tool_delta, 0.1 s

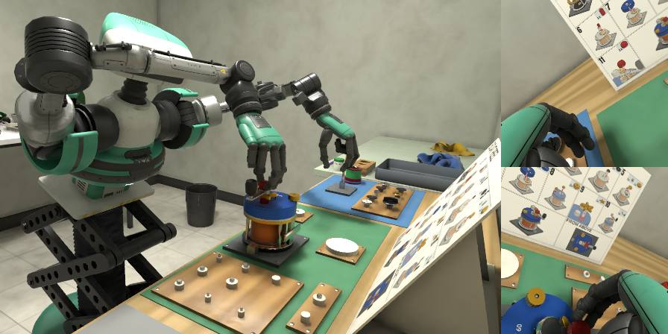R 42 211 707, 0 100 1, 55 1 -84, 16, tips 15 31 124, 24 61 125, 6 63 125, -9 40 61, -21 40 55. L 236 224 932, 0 100 0, -89 0 45, 29, tips 15 -24 124, 24 -69 125, 6 -69 125, -10 -40 66, -22 -40 59. Base. Camera 356, 1 25 97, 100 -5 0

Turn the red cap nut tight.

R499501499500499550485t502517494i498491497m500491497r500500499l500500498 L500500500500500500501t500501501i500500500m499500501r500500500l501500499 B500500500
